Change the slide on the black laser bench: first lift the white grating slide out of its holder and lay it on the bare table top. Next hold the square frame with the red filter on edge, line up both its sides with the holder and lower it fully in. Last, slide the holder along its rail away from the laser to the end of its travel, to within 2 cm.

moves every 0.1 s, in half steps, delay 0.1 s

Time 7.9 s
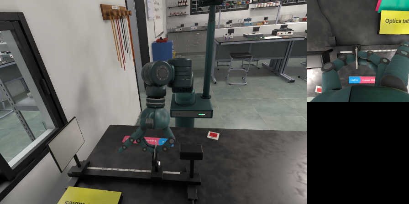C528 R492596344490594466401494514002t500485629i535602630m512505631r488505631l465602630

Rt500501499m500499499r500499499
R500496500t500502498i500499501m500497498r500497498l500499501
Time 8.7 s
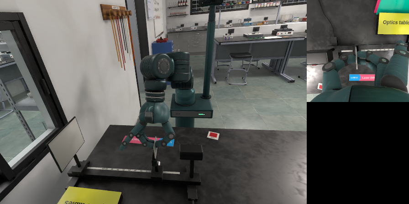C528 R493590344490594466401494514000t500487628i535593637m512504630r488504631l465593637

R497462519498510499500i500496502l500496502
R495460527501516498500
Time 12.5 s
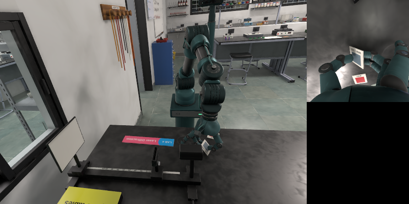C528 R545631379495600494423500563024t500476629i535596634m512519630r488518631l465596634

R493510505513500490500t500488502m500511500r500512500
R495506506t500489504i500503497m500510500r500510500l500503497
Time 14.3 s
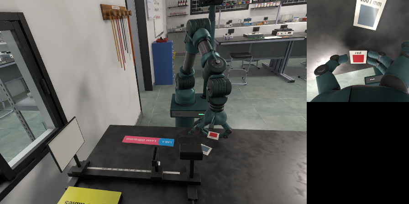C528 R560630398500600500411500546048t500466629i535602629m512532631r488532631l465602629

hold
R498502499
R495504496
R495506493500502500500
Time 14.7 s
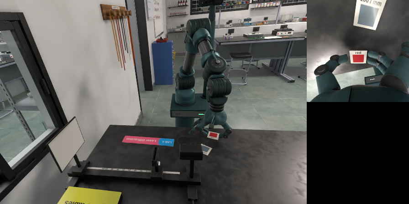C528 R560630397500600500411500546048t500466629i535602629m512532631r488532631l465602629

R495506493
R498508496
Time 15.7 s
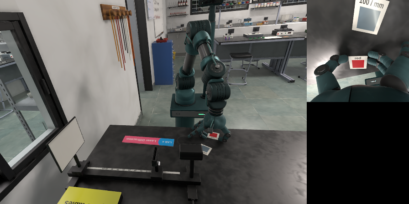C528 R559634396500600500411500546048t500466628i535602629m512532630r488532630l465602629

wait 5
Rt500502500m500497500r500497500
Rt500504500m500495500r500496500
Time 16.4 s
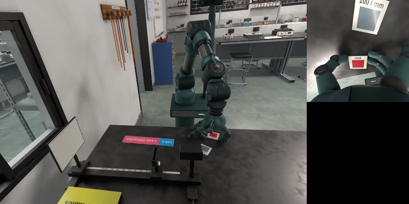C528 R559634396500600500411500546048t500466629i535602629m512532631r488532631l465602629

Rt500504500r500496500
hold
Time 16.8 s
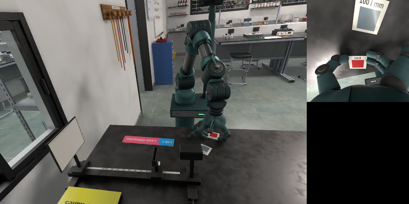C528 R559634396500600500411500546042t500468629i535603629m512528630r488530631l465603629

Ri500495504l500495504
Rt500505499i500494505l500494505
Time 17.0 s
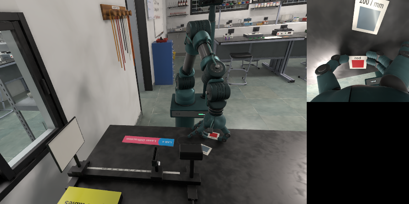C528 R559634396500600500411500546042t500468629i535602630m512528630r488530630l465602630

Ri500494505m500499500l500494505
Rt500504499i500494504r500496499l500494504
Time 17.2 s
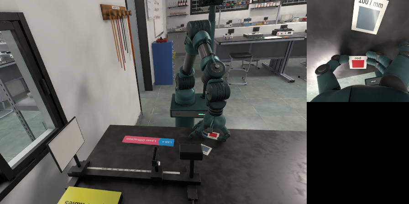C528 R559634397500600500411500546041t500469629i535598633m512527630r488530630l465599632

R503502500i500494505l500494505
R500500500500500500500i500494505l500494505
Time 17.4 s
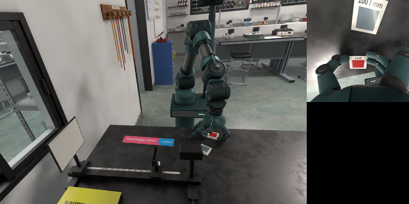C528 R559634397499600500411499546041t500469629i535597634m512527630r488530630l465597633

R500494500
R501486498t500505499i500493505m500498500r500494499l500494505
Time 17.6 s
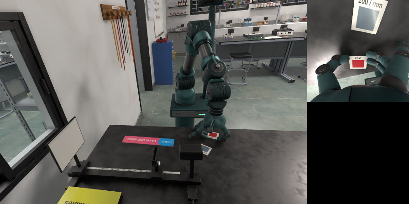C528 R559634397499600500411499546041t500469629i535595636m512527630r488530630l465595635

R503480500500500497500t500505498l500495504
R503476500i500496503
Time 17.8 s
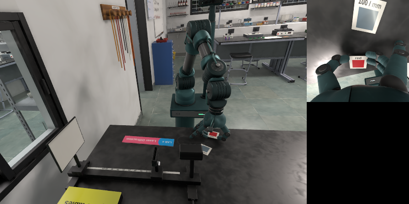C528 R559632396499600500411499546040t500470629i535591638m512526630r488530631l465593638

R500482500i500495503r500494498
Rt500504499r500495498l500498501
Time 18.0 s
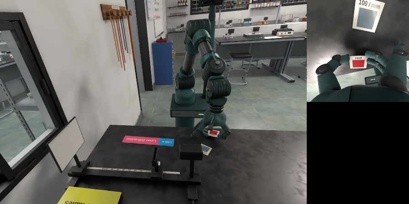C528 R559630396500600500411500546040t500470628i535589640m512525630r488531631l465591639

Rt500503499i500499500m500501500l500499500
Ri500499500l500501499
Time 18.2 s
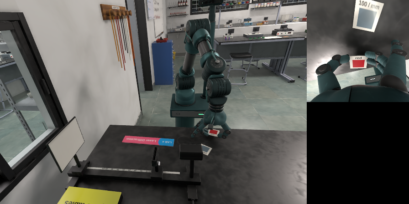C528 R559629396500600500411500546040t500470629i535586641m512525630r488531631l465589640

Rt500502500r500496499l500499500
R496498499497500500500i500500499m500501501
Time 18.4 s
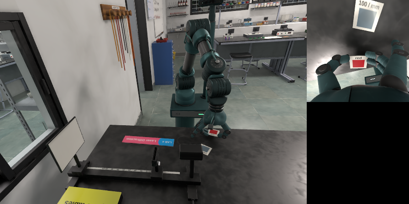C528 R559629396500600500411500546040t500470629i535586641m512525630r488530631l465590639

R488492495496498502500i500503498l500499500
R472482490491496505500t500502499i500504497l500502499
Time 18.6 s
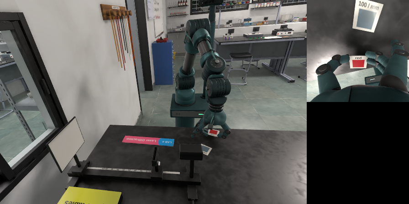C528 R559629396500600499411500546040t500470629i535586641m512526630r488530631l465588640

R454472480485494508500i500505498m500501500l500503498
R435464475477490512500i500504498l500503498
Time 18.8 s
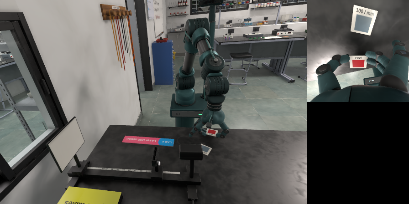C528 R555627395498600496411500545040t500470629i535588639m512526630r488530631l465589639

R419460469466488516500i500503498l500503498
R404460465457486521500r500495498l500502499
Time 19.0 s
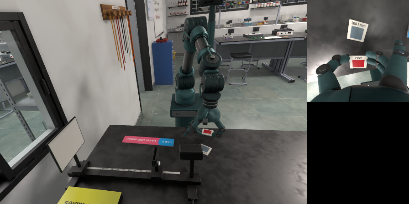C528 R549624392494599487409500542041t500470629i535591638m512527630r488530631l465591638

R395464460447484523500i500499500m500499499l500499500
R387472458444482524500t500503499i500497502l500496502
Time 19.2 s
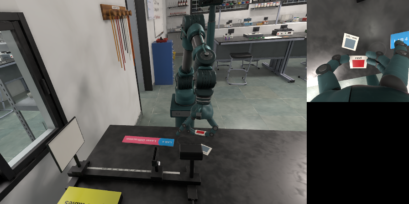C528 R536619387487594467407500536041t500470629i535592637m512527630r488530631l465592637

R378482459440484523500i500495503m500499500l500495503
R374492458441486521500i500495503l500496503
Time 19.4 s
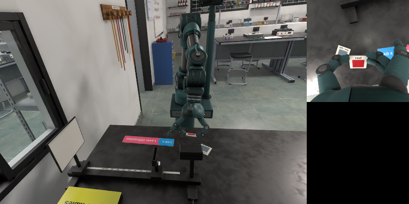C528 R525617382483584449405499530040t500470629i535589639m512526630r488530631l465589639

R371498461442488520500i500495503l500496503
R370502460445490516500
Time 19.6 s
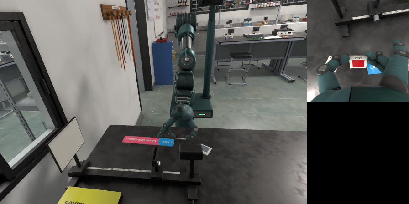C528 R515616379481575437404499527040t500470629i535587640m512526630r488530631l465587640

R370506460446490515500
R371508458446490515500r500496499
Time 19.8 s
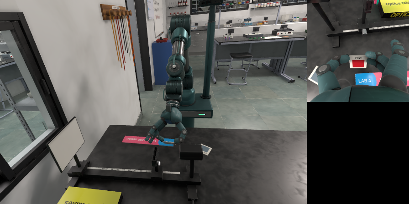C528 R500616373480558421403498523040t500470629i535585642m512526630r488530631l465585642

R374512458449490515500i500501499l500501499
R384514458454492511500i500502499
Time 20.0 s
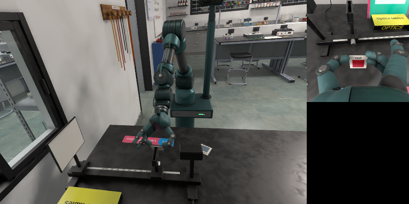C528 R490616370480546414402497520040t500470629i535585642m512526630r488530631l465585642

R397520458461494509500i500503498l500502498
R414522460466496506500t500502499m500501500l500502499
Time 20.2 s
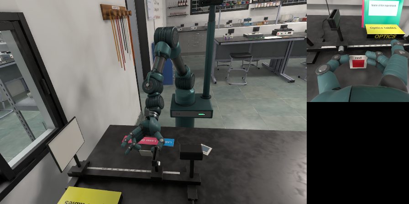C528 R479617366481533407402496519040t500470629i535586641m512526630r488530631l465586641

R438524462476496504500i500502499l500503499
R462520468483498502500i500502499l500502499
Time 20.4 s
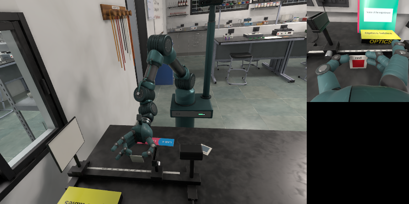C528 R470620361482522404402496517041t500470629i535587640m512526630r488530631l465588640

R481516476r500495498
R494510485494500501500t500503499m500499500
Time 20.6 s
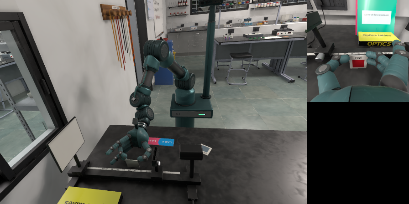C528 R468621358482519403402496517041t500470629i535589640m512527630r488530631l465588640

Ri500498501l500499501
R501502498i500497502l500498501
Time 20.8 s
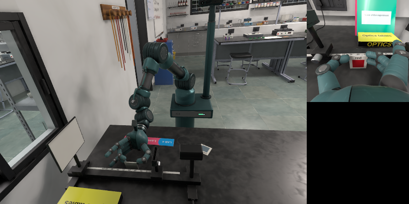C528 R468622357482517403402496517040t500470629i535588640m512526630r488530631l465588640

R500500500i500497502l500497502
Rr500496499
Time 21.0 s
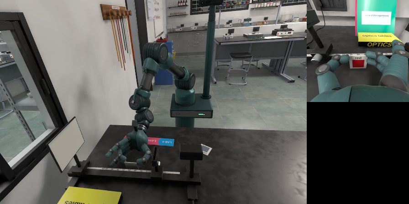C528 R468622357482517403402496517040t500470629i535586641m512526630r488530631l465586641

hold
Ri500501499m500501500l500500499
Rl500501499
R499500494t500502499i500502498l500503498
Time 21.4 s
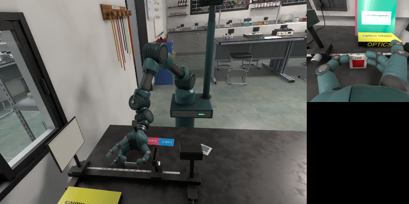C528 R468622357482517403402496517040t500470629i535586641m512526630r488530631l465585641

R497500487499502502500i500502499r500495498
R496500483t500503499
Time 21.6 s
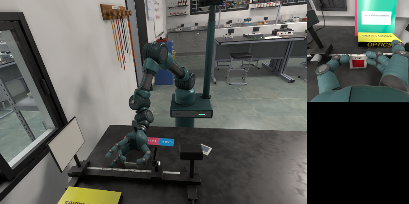C528 R468622357482517403402496517041t500470629i535587640m512526630r488530631l465587640

R496500486i500500501m500499500l500499500
R496502492i500498501l500498501
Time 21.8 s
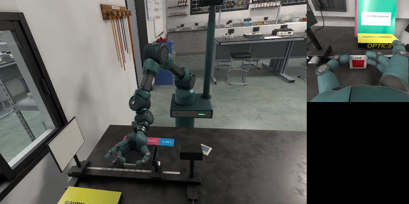C528 R467622355481516403402495518041t500469629i535588640m512527630r488530631l465588640

Ri500497502
R498502499i500498501l500498501
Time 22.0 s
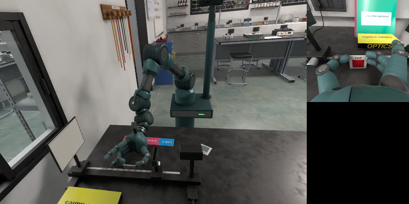C528 R467622354481516403402495518040t500469629i535587641m512526630r488530631l465586640

Rr500496499
Rl500500501
Ri500501499m500501500l500501500
Rl500502499
Rt500502499r500498499l500500499
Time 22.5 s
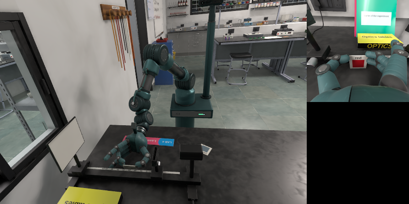C528 R467622354481516403402495518041t500469629i535586641m512526630r488530631l465586641

Rt500501500i500500501m500499500r500499500l500499500
Rt500499500i500499501m500499500r500501500
Rm500501500
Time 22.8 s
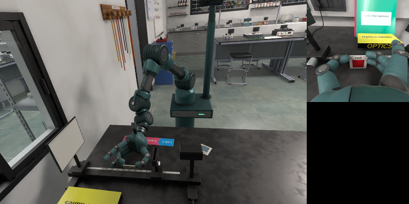C528 R467622354481516403402495518040t500469629i535587641m512526630r488530631l465586641

Rt500498500r500502500
Rt500498500i500507495m500504500l500507496
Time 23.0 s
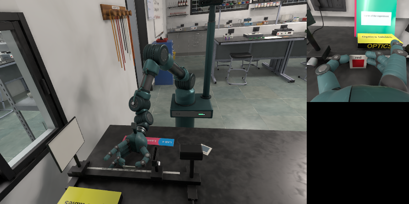C528 R467622354481516403402495518041t500469629i535585642m512526630r488531631l465586641

Ri500512492r500500499l500512493
Ri500513491r500499500l500513491
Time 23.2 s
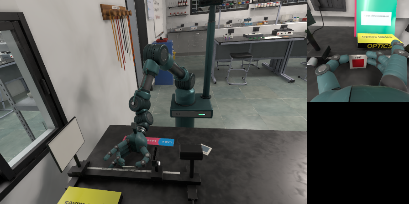C528 R467622354481516403402495518044t500468629i535588640m512528630r488532631l465589639

R502498501i500510492l500509493
R502492501504502498500i500506495m500501500l500505496
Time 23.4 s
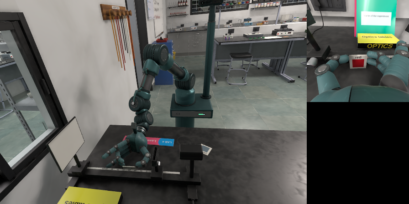C528 R467622354481516403402495518044t500468629i535597634m512530630r488531631l465598633

R502486504509506495500i500504497l500502498
R504478508519514487500i500503498l500503497
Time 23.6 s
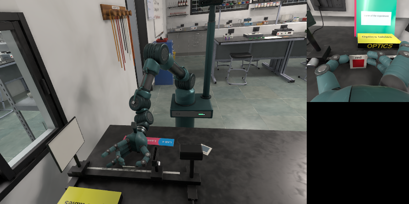C528 R467621354480519404402496520045t500468629i535601630m512530630r488531631l465598633

R504476511529524480500l500504496
R505474512539538472500l500507494
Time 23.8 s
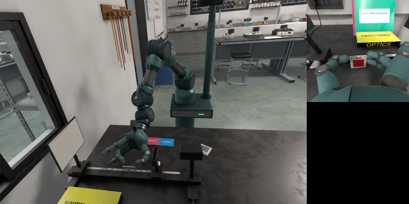C528 R467619355475529407403500526045t500468629i535603629m512530630r488531631l465597634

R500478513544548466500
R500478513545554462500l500504496
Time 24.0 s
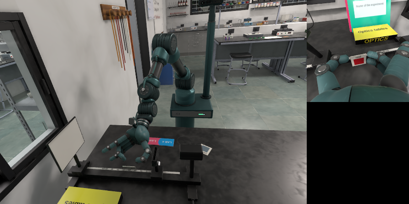C528 R467617357467544417409506540045t500468629i535602630m512530630r488531631l465601631

R497484510545554462500
R500486503540558458500
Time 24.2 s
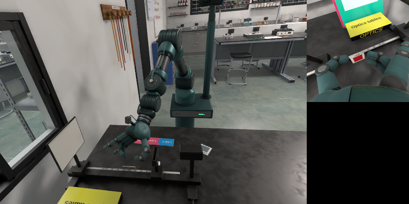C528 R467616358460560431418510557045t500468629i535602630m512530630r488531631l465602630

R498494496534564456500
R499500486526570454500
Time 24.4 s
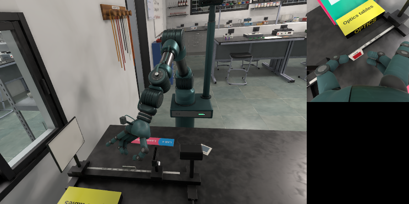C528 R466615358457573447433514573045t500468629i535602630m512530630r488531631l465602629

R498506480518572453500
R499512479511570455500
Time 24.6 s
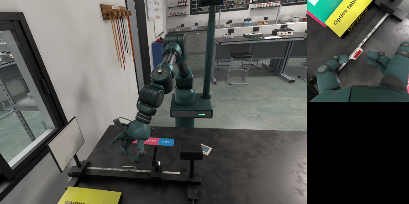C528 R466616357459583463455517588045t500468629i535602630m512530630r488531631l465602629

R497516482509564461500
R499518486506550471500
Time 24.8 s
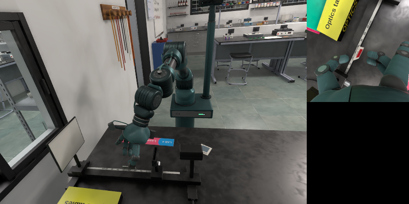C528 R466617355464590474479519596045t500468629i535602630m512530630r488531631l465602629

R499516492503534481500
R499510494499518492500
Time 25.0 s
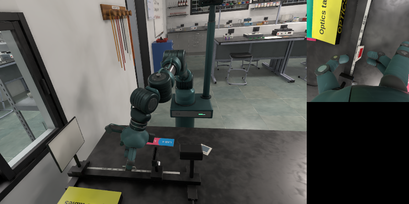C528 R466619354468592480493519598045t500468629i535602630m512530630r488531631l465602629

R498504499500506497500
hold
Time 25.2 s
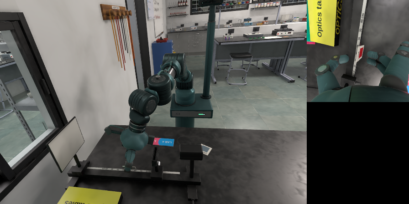C528 R466619354468593480496519598045t500468629i535602630m512530630r488531631l465602629

hold
hold
R497516500503500500500t500504500m500497501r500497500
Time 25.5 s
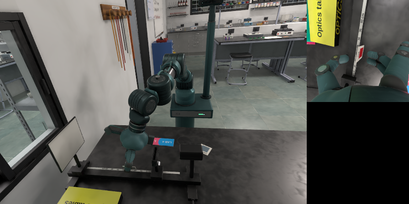C528 R466619354468593480496519598045t500468629i535602630m512530630r488531631l465602629

R496528499504500501500t500506500m500495501r500495500
R497532503507500501500m500495500r500495500
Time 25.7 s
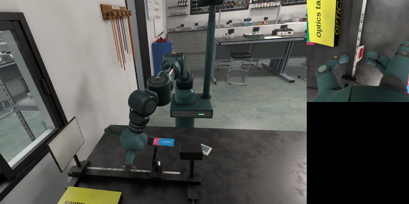C528 R466621354468593481496518598042t500469629i535602630m512529631r488529631l465602629

R499522507507500501500m500495500r500495500
R502512510t500503500m500495500r500495500
